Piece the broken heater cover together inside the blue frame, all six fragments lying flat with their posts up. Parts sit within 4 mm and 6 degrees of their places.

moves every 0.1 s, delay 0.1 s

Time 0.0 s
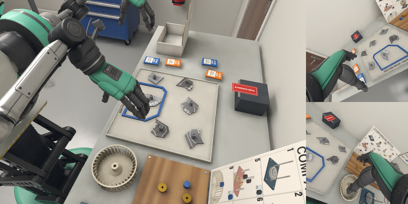C548 R483604342500600501596501473096t515488623i521606624m504606625r487607622l472604602e427571270 L485596433500600500404500528096t515512623i521394624m504394625r487393622l472396602e415604482

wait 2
Li501500500r500511501l500502501
Li502500500m501500500r500542494l502524507
Li502500500m502500500r502563467l506554496
Lr503550448l507560468
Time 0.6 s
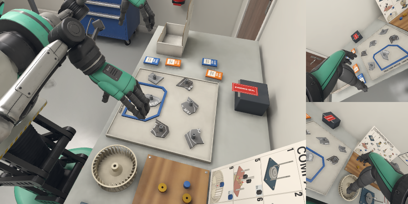C548 R483604342500600501596501473096t515488623i521606624m504606625r487607622l472604602e427571270 L485596433500600500404500528096t515512623i523395624m505394625r488439612l474425609e415604482

Ll505537455
Ll501510466
Ll500500486
Li500502501r500499495l500499494
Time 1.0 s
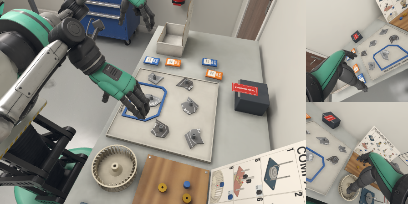C548 R483604342500600501596501473096t515488623i521606624m504606625r487607622l472604602e427571270 L485596433500600500404500528096t515512623i523394624m506394625r490461570l478462563e415604482

R498496498500499500500 L500501499t500494501i500509501m500506500
R496491496500498500500 L501502498500499500500t500489501i500514501m500512500
R489479489500494500500 L503507495500496500500t500488501i501512500m500512500
R480466481500490500500 L506513491500493500500t500487500i501510500m500512500
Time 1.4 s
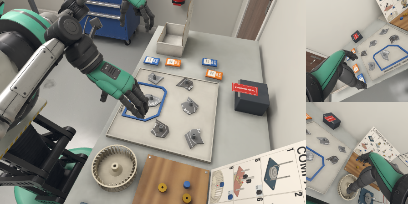C548 R481600340500600501597500477096t515488623i521606624m504606625r487607622l472604602e425570267 L486598432500600500403500525080t515502624i523408626m506405625r490460566l479461560e415604482

R474459475499487500500 L507517487500490500500t500488500i500511500m500512500
R473461474499486500500 L508519485500489500500t500487500i500511500m500512500
R479472479500489500500 L509521484500489500500t500487500i500511500m500512500
R487485488500493501500 L509522484500488500500t500489500i500512500m500512500
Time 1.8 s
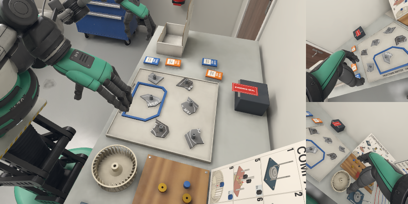C548 R470584330501600500600499496096t515488623i521606624m504606625r487607622l472604602e416568257 L489606426499600500401499510051t515486624i524422626m506420625r490460566l479461560e416602482

R495495495 L509522484500488499500t500490500i500506500m500510500
R499499499 L509521484500488499500t500498500i500505500m500505500
R500500500500500500500 L508521484500489500500t500497500m500503500
L507521483500489500500i500503499
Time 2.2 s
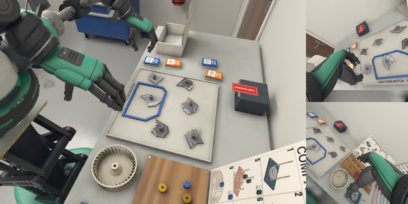C548 R469583329500600500600500498096t515488623i521606624m504606625r487607622l472604602e414568256 L493616419500600500400500492035t515479624i524430626m506429625r490460566l479461560e420598481

L507521483500488500500t501490498i499506498m500506498r500500498l500500498
L507521483500488500500t500498500i500501500m500501500r500500499l500500499
L507521482500489499500i500498500r500500501
L507521482500489499500i500496501r500500501l500500501
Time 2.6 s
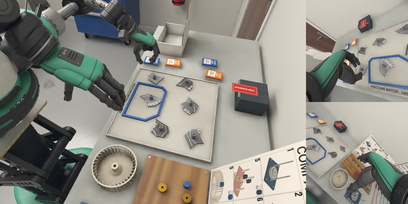C548 R469583329500600500600500498096t515488623i521606624m504606625r487607622l472604602e414568256 L496624412499600500403500477026t515474624i523433625m506432625r490460565l478461559e426593478

L506521482500488500500
L505521481499488500500t500501500
L505521481499488500500e526489482
L505521481500488500500e528490478
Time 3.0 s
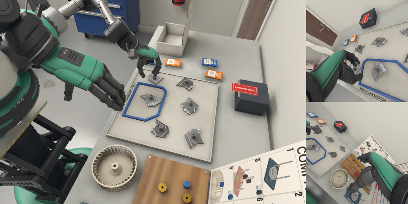C548 R469583329500600500600500498096t515488623i521606624m504606625r487607622l472604602e414568256 L499635403500600500409500458031t515476624i523430625m506431625r490460566l478461560e439584470

L504520482500489500500
L503518483500490499500
L502513487500493499500e516490482
L501507492500496500500e509490488
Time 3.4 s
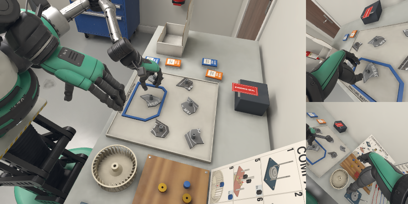C548 R469583329500600500600500498096t515488623i521606624m504606625r487607622l472604602e414568256 L500643396500600500416500445031t515476624i523430625m506431625r490460566l478461560e448580461

L501503497e503493495
hold
hold
hold
hold
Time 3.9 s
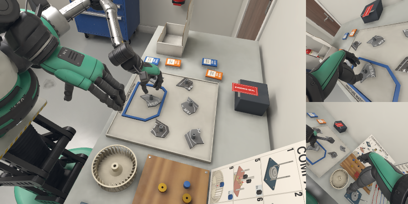C548 R469583329500600500600500498096t515488623i521606624m504606625r487607622l472604602e414568256 L500644395500600500417500444031t515476624i523430625m506431625r490460566l478461560e449578460

L498503498t500497500i500503500m500503500
L496508497i500502500m500501500
L497515497t500495499i500502499m500502499r500500498l501500498
L499518498t500496500i500504500m501504500r499500500l501500500
L499515499t500496500r500500501
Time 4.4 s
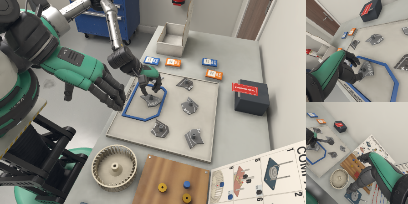C548 R469583329500600500600500498096t515488623i521606624m504606625r487607622l472604602e414568256 L499648394500600500417500444025t515472624i523432625m506433625r490460565l479461559e451579458

L499511500i500504500m500504500r500500501l500500501
Lt500497500i500505500m500505500e501496497
L500501500t500497500i500505500m500505500
Lt500496500i500505500m500505500
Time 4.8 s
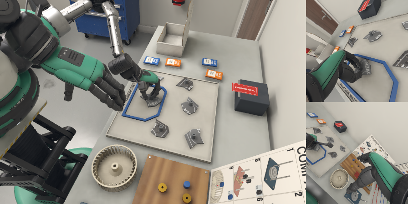C548 R469583329500600500600500498096t515488623i521606624m504606625r487607622l472604602e414568256 L499652394500600500417500444015t515468624i523438625m506439625r490460566l479461560e451578457

Lt500496500i500505500m500505500
L500500500t500496500i500505500m500505500
Lt500501500m500501500
Lt500496499i500502499m500501499r500500499l500500499
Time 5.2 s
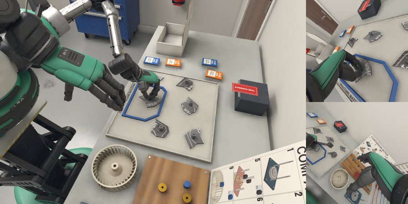C548 R469583329500600500600500498096t515488623i521606624m504606625r487607622l472604602e414568256 L499652394500600500417500444008t515466625i524443626m507444626r490460566l479461560e451578457

Li500501499r500500497l500500498
Lt500493498i500502499m500503499l501500497
Lr500500497
Lt500495499i499503499r500499498l500499498
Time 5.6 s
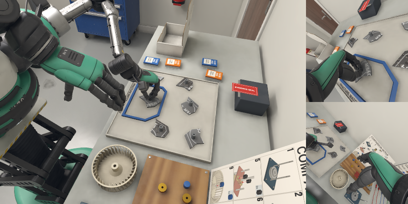C548 R469583329500600500600500498096t515488623i521606624m504606625r487607622l472604602e414568256 L499652394500600500417500444007t515465624i524443625m507443626r490460563l479461557e451578457

Lr500499498
L500499500
L500496500
L500492500
L499484500
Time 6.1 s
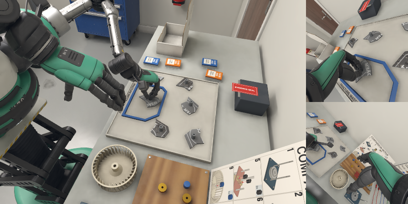C548 R469583329500600500600500498096t515488623i521606624m504606625r487607622l472604602e414568256 L499651394500600500417500444007t515465625i524443625m507444626r490459561l478460556e451578458

L499478499500502500500
L500481497500510500500
L500489495500519500500
L500495493500531500500
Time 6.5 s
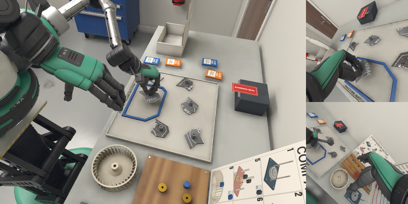C548 R469583329500600500600500498096t515488623i521606624m504606625r487607622l472604602e414568256 L499644393500600500410500457007t515465625i524443625m507444626r490459561l478460556e448577461

L500498491500540500500e478519526
L500500490500544499500
L500500489499545499500
L500499488499545500500
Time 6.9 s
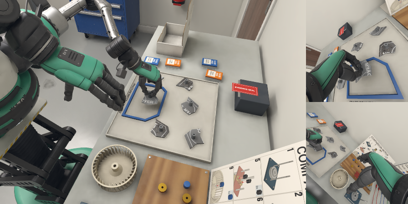C548 R469583329500600500600500498096t515488623i521606624m504606625r487607622l472604602e414568256 L499643388500600500402500519007t515465625i524443625m507444626r490459561l478460556e439584470

L499500488499545500500
L499500489499545500500
L500500489499546500500
L500499488499546500500e512498492
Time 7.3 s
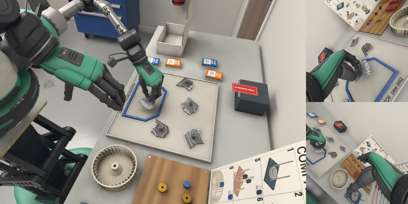C548 R469583329500600500600500498096t515488623i521606624m504606625r487607622l472604602e414568256 L499643383499600500435499576007t515465625i524443625m507444626r490459561l478460556e437586472

L500499488499544500500e518497487
L499500489500541500500t501495499r500499499l501500499
L499500490500537500500
L499502492499526500500e516492484
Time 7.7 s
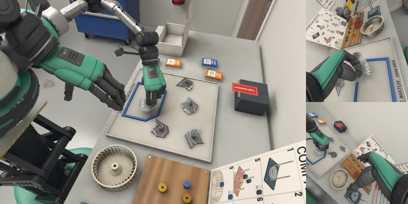C548 R469583329500600500600500498096t515488623i521606624m504606625r487607622l472604602e414568256 L498643379499600500491500600007t516465625i524443625m507444626r490459561l479460555e445584465

L499505495499514500500
L500509499500506500500
L500513501
L500512501e501497498
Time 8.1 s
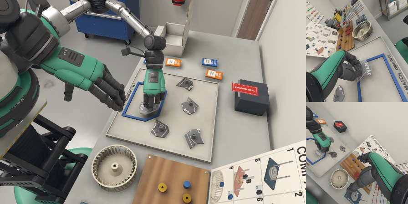C548 R469583329500600500600500498096t515488623i521606624m504606625r487607622l472604602e414568256 L498647378499600500504500600007t516465625i524443625m507444626r490459561l479460555e448583463

L500507500
hold
L499501500
hold
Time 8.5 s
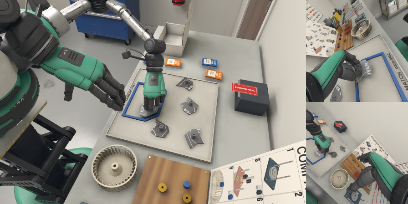C548 R469583329500600500600500498096t515488623i521606624m504606625r487607622l472604602e414568256 L498649378499600500504500600007t516465625i524443625m507444626r490459561l479460555e448582462

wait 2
L499501500501502500500
L498502499502505500500
L498503499502505499500
L499504499
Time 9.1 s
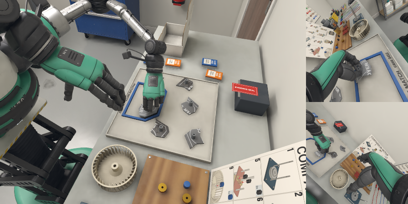C548 R469583329500600500600500498096t515488623i521606624m504606625r487607622l472604602e414568256 L498650377500600502509498600007t516465625i524443625m507444626r490459561l479460555e449582461

L500505499
L501504499
L502503499t500497499i500501500m500501499
L501502499501500500500t499500500i500501500m500501500
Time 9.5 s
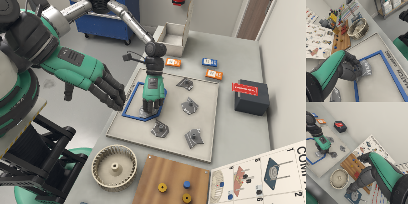C548 R469583329500600500600500498096t515488623i521606624m504606625r487607622l472604602e414568256 L498652377500600502510498600007t516465625i524443625m507444626r490459561l479460555e450582460

Lt500501500i500499500m500499500
Lt500502500i500498500m500498500
Lt500502500i500497500m500497500
Lt500503500i500497500m500497500
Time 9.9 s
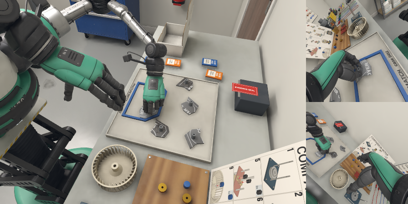C548 R469583329500600500600500498096t515488623i521606624m504606625r487607622l472604602e414568256 L498652377500600503510497600011t516467625i524441626m507442626r490459561l479460555e450582460

Li500497500m500495500r500500501l500500501
Lr500500502l500501502
Ll500501504
L500497500t500503500i500496500m500496500r500500502l500501503
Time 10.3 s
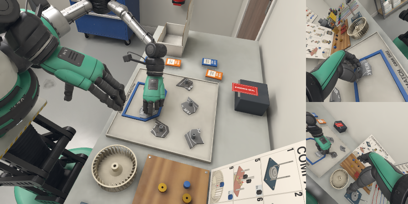C548 R469583329500600500600500498096t515488623i521606624m504606625r487607622l472604602e414568256 L498652377500600503510497600017t516470625i524438626m507437626r490459562l479461557e450582460

L500491500t499507500i500492500m500493500r500500502
L500480500l500500501
L499466500r499500502
L499459500
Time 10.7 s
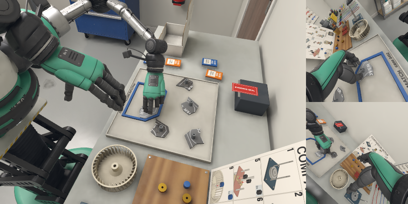C548 R469583329500600500600500498096t515488623i521606624m504606625r487607622l472604602e414568256 L498644377500600503510497600031t515476625i524430626m507430626r490459564l478461559e449580461

L500458500r500501501
L500467500500500501500r500501501
L500481500
L500493500
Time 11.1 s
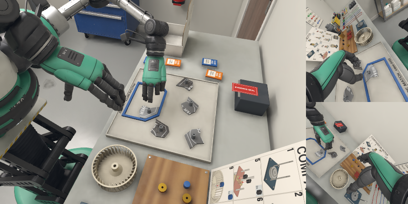C548 R469583329500600500600500498096t515488623i521606624m504606625r487607622l472604602e414568256 L498630377500600503510497599032t515477625i524430626m507430626r490460566l478461559e448576461

L500498500
hold
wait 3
L500499502
L502498506500499499500
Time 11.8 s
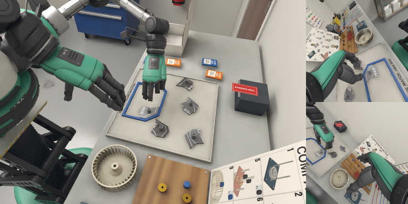C548 R469583329500600500600500498096t515488623i521606624m504606625r487607622l472604602e414568256 L498630377499600503510497599032t515477625i524430626m507430626r490460566l478461559e448576461

L503497510500498499500
L504496514501497499500e493496505
L505495517502497498500e491497507
L505494520502496498500e490498508
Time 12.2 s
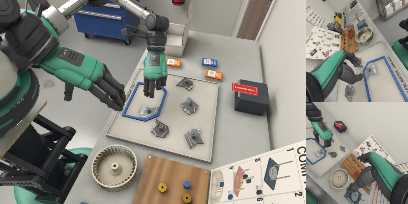C548 R469583329500600500600500498096t515488623i521606624m504606625r487607622l472604602e414568256 L500629381501600503507497600032t515477625i524430626m507430626r490460566l478461559e446576462

L505494524501496498500e488500510
L505492527501495498500e486499511
L505493530501495499500e485500511
L504493531501494499500e484502512
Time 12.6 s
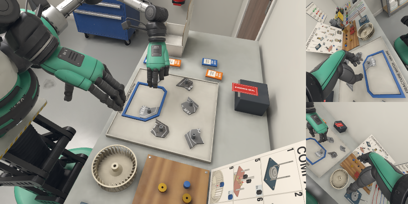C548 R469583329500600500600500498096t515488623i521606624m504606625r487607622l472604602e414568256 L502626393504600505499495600032t515477625i524430626m507430626r490460566l478461559e439575468

L502494531500494499500e483505513
L501494531499495499500e482506513
L500496531499495499500e483508512
L498497529499495500500e484513512
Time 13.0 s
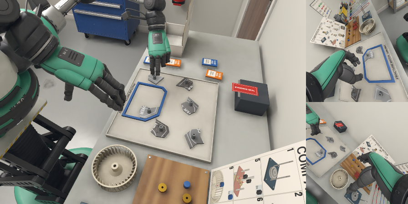C548 R469583329500600500600500498096t515488623i521606624m504606625r487607622l472604602e414568256 L504623406505600504491496600032t515477625i524430626m507430626r490460566l478461559e431579474

L497499526498496500500e485515511
L496502522496497501500e488517509
L496504517496498501500e489519508
L495505511496499501500e492522506
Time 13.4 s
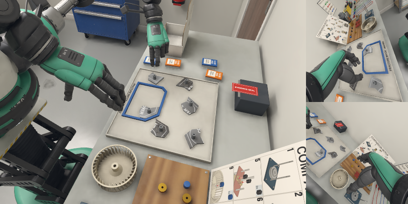C548 R469583329500600500600500498096t515488623i521606624m504606625r487607622l472604602e414568256 L502623417504600500485501599032t515477625i524430626m507430626r490460566l478461559e425587478

L495506505495501502500e497522504
L496507500495502502500e500522501
L497507495495503502500
L498505488495504502500
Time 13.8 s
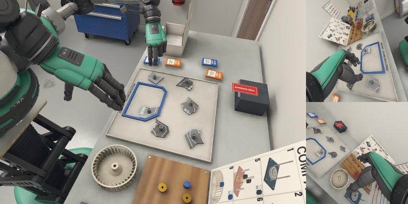C548 R469583329500600500600500498096t515488623i521606624m504606625r487607622l472604602e414568256 L501626418502600492487508599032t515477625i524430626m507430626r490460566l478461559e425594479

L499503483495505501500
L500502479495505501500
L501500476496506501500
L502498473497506501500
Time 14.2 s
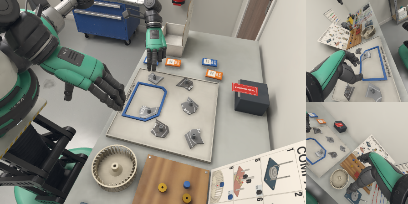C548 R469583329500600500600500498096t515488623i521606624m504606625r487607622l472604602e414568256 L500628411499599486493514599032t515477625i524430626m507430626r490460566l478461559e427584477

L503496471498505501500
L503494471499505501500
L502491471500504501500
L502490472500503500500
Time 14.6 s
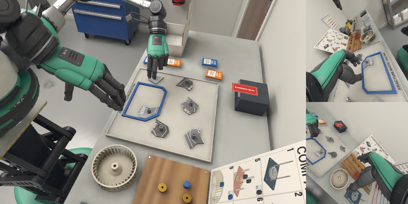C548 R469583329500600500600500498096t515488623i521606624m504606625r487607622l472604602e414568256 L501626398495599484502517599032t515477625i524430626m507430626r490460566l478461559e436572468

L502489474501503500500
L501489475502503500500
L501489477503503499500
L501489479504502499500
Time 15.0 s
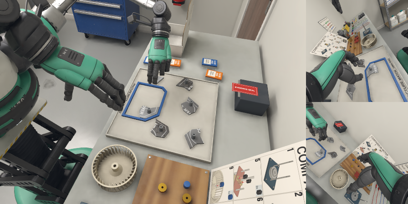C548 R469583329500600500600500498096t515488623i521606624m504606625r487607622l472604602e414568256 L502622386494599486506514599032t515477625i524430626m507430626r490460566l478461559e441565461

L500489481504501499500
L500490483504501498500
L500491486504501498500
L500491489504501498500
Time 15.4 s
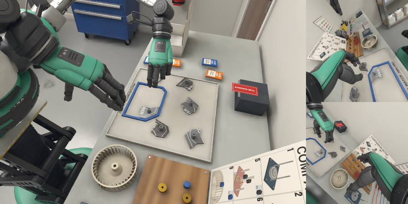C548 R469583329500600500600500498096t515488623i521606624m504606625r487607622l472604602e414568256 L502617379496600493509507599032t515477625i524430626m507430626r490460566l478461559e444560455

L500492491504501498500
L500493492503500499500e504503498
L500495494502500499500
L500497497502500499500
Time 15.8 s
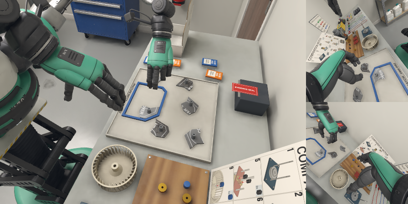C548 R469583329500600500600500498096t515488623i521606624m504606625r487607622l472604602e414568256 L502614375498600498509502600032t515477625i524430626m507430626r490460566l478461559e445559452

L499497497
hold
hold
hold
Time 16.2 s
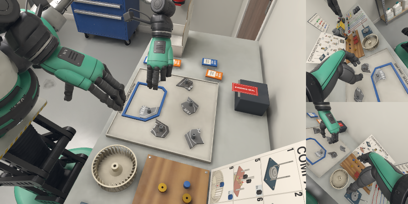C548 R469583329500600500600500498096t515488623i521606624m504606625r487607622l472604602e414568256 L502614374499600500510500600032t515477625i524430626m507430626r490460566l478461559e445558452

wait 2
L500499500
L500498500
L500498500
hold
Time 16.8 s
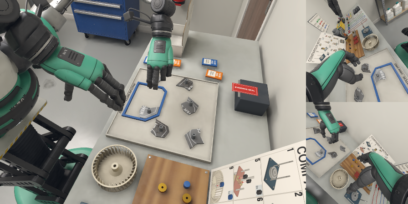C548 R469583329500600500600500498096t515488623i521606624m504606625r487607622l472604602e414568256 L502613374499600500510500600032t515477625i524430626m507430626r490460566l478461559e445558452

hold
hold
B500493500
B500480500
B500466500
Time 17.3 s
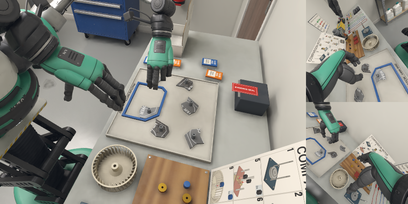C548 R468583327500600499600500498096t515488623i521606624m504606625r487607622l472604602e414568252 L502613372499600499510501600032t515477625i524430626m507430626r490460566l478461559e444558448

B500455500
B500449500
B500448501
B500454501
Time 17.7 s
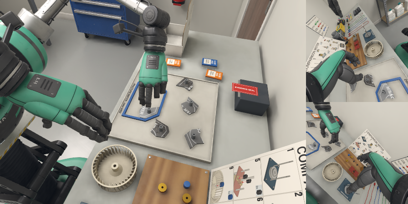C548 R463583307500600500600500498096t515488623i521606624m504606625r487607622l472604602e409568238 L496613353499600500510500600032t515477625i524430626m507430626r490460566l478461559e440558433

B500464501
B500477500
hold
hold
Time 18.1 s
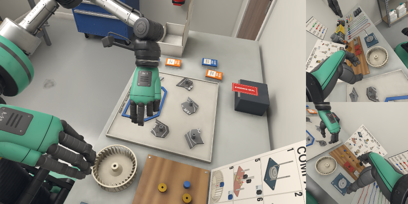C548 R459583293500600501600500499096t515488623i521606624m504606625r487607622l472604602e405568222 L492613339499600500509500600032t515477625i524430626m507430626r490460566l478461559e435558418

hold
hold
hold
L499499497
